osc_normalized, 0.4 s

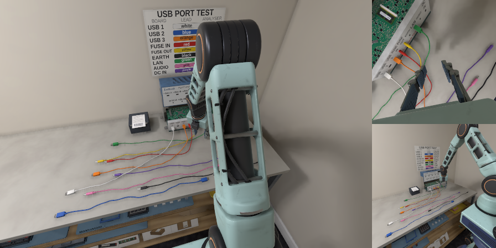R 568 -106 944, 24 -20 -95, -65 -76 -1, 50. Base. Camera 1 115 1554, 72 -18 -67, -24 -97 0

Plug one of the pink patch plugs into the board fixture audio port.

[-0.408, -0.095, -0.026, 0.008, 0.001, -0.665, 0.28, 0.000, 0.000, 0.000]
